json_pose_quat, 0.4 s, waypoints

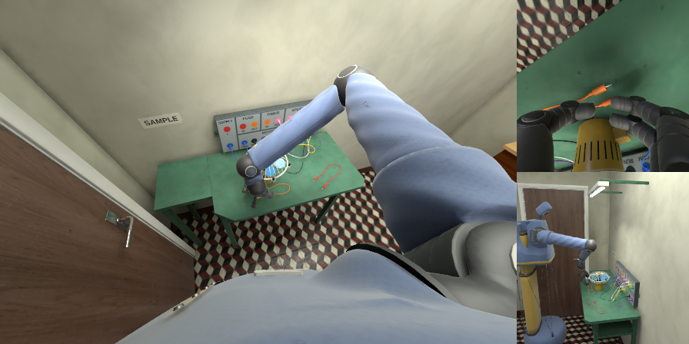R 595 -121 42, 40 -11 -91, 47 88 10, 21, tips 0 -23 159, 15 21 160, -15 22 161. Base. Head -12 53. Camera 131 -21 855, 59 -13 -80, -22 -98 0
{"arm": {"position": [0.595, -0.121, 0.042], "rotation": [0.212, 0.249, 0.945, -0.003], "gripper": 0.021, "thumb": [0.000, -0.023, 0.159], "index": [0.015, 0.021, 0.160], "middle": [-0.015, 0.022, 0.161]}, "base": [0.000, 0.000, 0.000], "head": [-0.218, 0.918]}

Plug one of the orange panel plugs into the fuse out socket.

{"arm": {"position": [0.597, -0.122, 0.038], "rotation": [0.213, 0.248, 0.945, -0.002], "middle": [-0.015, 0.021, 0.160]}}
